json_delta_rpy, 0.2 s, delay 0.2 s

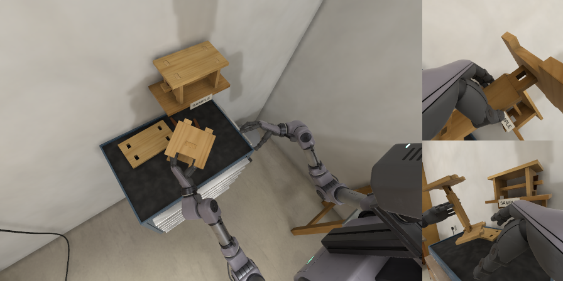R 527 -133 200, 5 83 -56, 85 25 46, 96, tips 15 -9 124, 26 102 125, 5 102 125, -16 102 122, -39 100 104. L 599 154 276, 55 -80 23, -79 -59 -19, 55, tips 14 -16 124, 24 -87 127, 5 -86 125, -14 -87 122, -36 -84 109. Base. Camera 330 338 1001, 32 -35 -88, -57 -81 11

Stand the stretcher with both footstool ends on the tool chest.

{"right": {"position": {"x": 5.3, "y": 0.4, "z": 9.4}, "rotation": {"roll": 1.0, "pitch": -1.9, "yaw": -2.0}}, "left": {"position": {"x": -4.5, "y": -31.0, "z": 2.8}, "rotation": {"roll": -0.3, "pitch": -3.7, "yaw": -6.7}, "grip": 0.42}}
